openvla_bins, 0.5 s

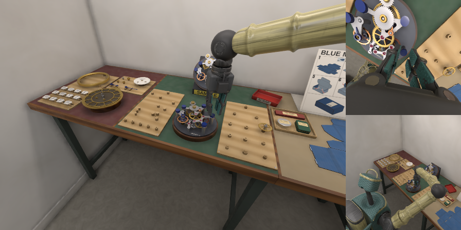R 162 -27 609, 1 80 61, 100 -4 4, 24. Base. Camera 451, 0 -79 -61

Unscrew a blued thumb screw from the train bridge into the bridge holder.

128 137 136 128 128 128 54 128 128 128
